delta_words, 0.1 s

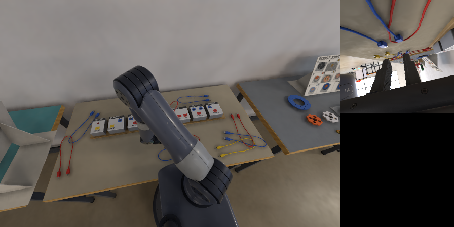R 72 696 312, 83 53 15, -18 0 98, 23. Base. Head -10 54. Camera 770, 0 81 59, 100 0 0

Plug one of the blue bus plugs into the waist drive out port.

R right 5 down 10 near 2 tipaway 1 ccw 7 tipright 4 B500500500 E501500
